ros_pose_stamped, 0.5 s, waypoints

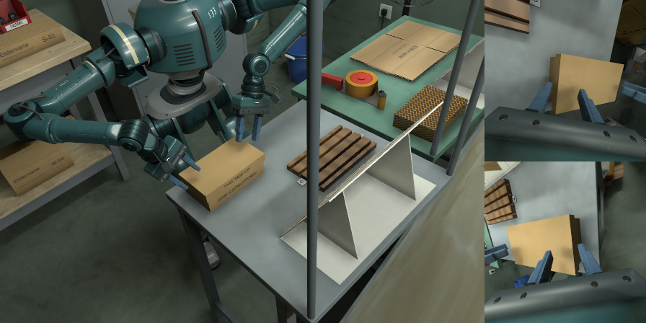R 388 -263 102, 17 45 -88, 16 -89 -43, 49. L 377 -48 102, 21 -44 -87, -7 -90 43, 50. Base. Camera 1148 -584 890, -61 40 -69, 63 77 -11
right_pose: {position: {x: 0.3884, y: -0.2626, z: 0.1018}, orientation: {x: -0.967, y: -0.057, z: -0.102, w: 0.227}}
right_gripper: {position: 0.0494}
left_pose: {position: {x: 0.3775, y: -0.0483, z: 0.1023}, orientation: {x: 0.968, y: -0.009, z: 0.110, w: 0.226}}
left_gripper: {position: 0.0504}
base: {forward: 0.0000, left: 0.0000, turn_left: 0.000}

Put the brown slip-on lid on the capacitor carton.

right_pose: {position: {x: 0.3677, y: -0.2914, z: 0.1580}, orientation: {x: -0.964, y: -0.134, z: -0.176, w: 0.149}}
right_gripper: {position: 0.1081}
left_pose: {position: {x: 0.3560, y: -0.0206, z: 0.1576}, orientation: {x: 0.968, y: -0.105, z: 0.181, w: 0.142}}
left_gripper: {position: 0.1098}
base: {forward: 0.0002, left: -0.0001, turn_left: 0.000}
